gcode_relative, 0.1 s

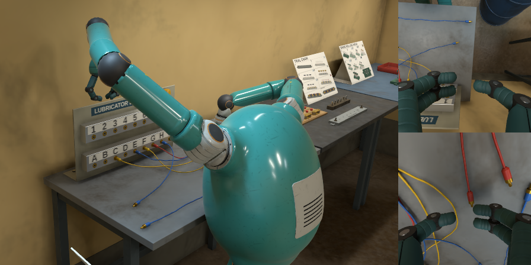R 354 -226 58, 3 24 -97, -99 13 0, 24, tips 0 -21 130, 12 20 131, -12 20 131. L 440 268 385, -13 1 -99, 1 100 1, 24, tips 0 22 129, 12 -20 130, -12 -20 130. Base. Camera -756 1201 861, 60 -72 -36, -75 -65 5

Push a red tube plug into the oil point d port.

T1 G91 G1 X-0.8 Y0.0 Z-0.9 A0.2 B0.2 C0.4 S24.0
T2 G91 G1 X0.0 Y0.0 Z0.0 A0.0 B0.0 C0.0 S23.8
